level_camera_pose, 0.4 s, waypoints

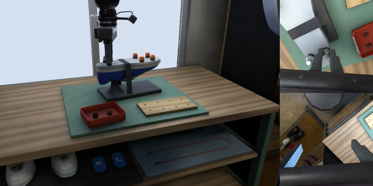R 445 26 717, 0 100 0, -96 0 28, 110. L -109 241 885, 0 100 0, -5 0 -100, 15. Base. Camera 406, 0 39 92, 100 -1 0
R611507429500600500404500528110 L473560471500600500495500400015 B500500500

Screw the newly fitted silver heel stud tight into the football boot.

L473560471500600499490499401026
